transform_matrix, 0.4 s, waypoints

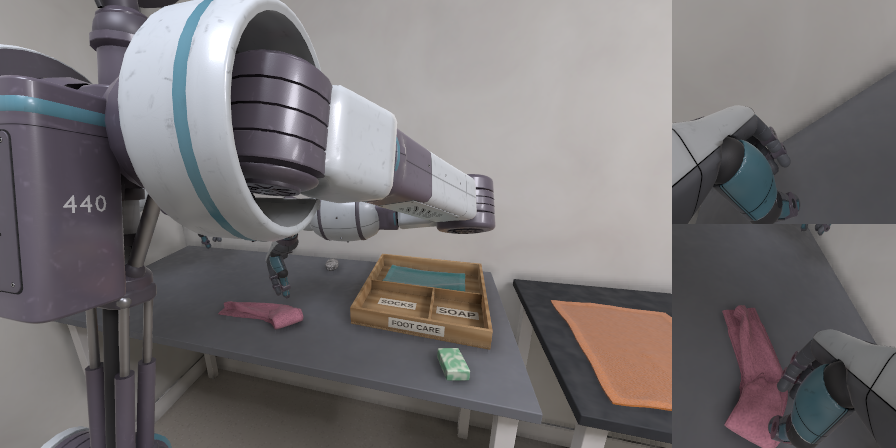R 467 54 97, -18 -21 -96, 67 69 -27, 35, tips 22 31 153, 30 86 155, 6 86 155. L 703 497 138, 14 0 -99, -99 0 -14, 38, tips 22 -29 153, 30 -87 155, 6 -87 154. Base. Camera -280 -379 558, 91 31 -29, 31 -95 -4
right matrix: -0.716 0.675 -0.178 0.467 0.698 0.686 -0.208 0.054 -0.018 -0.273 -0.962 0.097; gripper: 0.035; thumb: 0.022 0.031 0.153; index: 0.030 0.086 0.155; middle: 0.006 0.086 0.155
left matrix: 0.002 -0.990 0.143 0.703 -1.000 -0.003 -0.002 0.497 0.002 -0.143 -0.990 0.138; gripper: 0.038; thumb: 0.022 -0.029 0.153; index: 0.030 -0.087 0.155; middle: 0.006 -0.087 0.154
base: 0.000 0.000 0.000

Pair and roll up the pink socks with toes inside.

right matrix: -0.666 0.740 -0.098 0.439 0.746 0.659 -0.097 0.014 -0.007 -0.137 -0.990 0.098; thumb: 0.021 0.031 0.153
left matrix: 0.003 -0.990 0.143 0.702 -1.000 -0.003 0.000 0.496 0.001 -0.143 -0.990 0.138; middle: 0.006 -0.087 0.155
